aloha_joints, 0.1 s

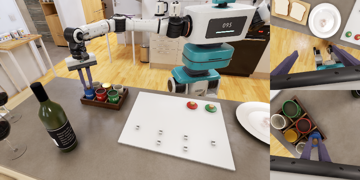R joints 72 106 -71 69 -86 93 -56, 219 -736 1014, 1 -1 -100, 34 -94 1, 20. L joints 142 26 -113 86 -45 97 -127, 419 135 1235, 0 0 -100, 0 -100 0, 128. Torso joints 396. Base. Camera 866 -566 1445, -79 9 -60, 14 99 -5
[2.480, 0.453, -1.974, 1.503, -0.784, 1.694, -2.211, 1.00, 1.260, 1.851, -1.231, 1.203, -1.506, 1.628, -0.977, 0.16, 0.396, 0.000, 0.000, 0.000]

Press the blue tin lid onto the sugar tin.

[2.480, 0.447, -1.973, 1.496, -0.782, 1.699, -2.213, 1.00, 1.254, 1.844, -1.226, 1.200, -1.507, 1.637, -0.979, 0.08, 0.395, 0.000, 0.000, 0.000]
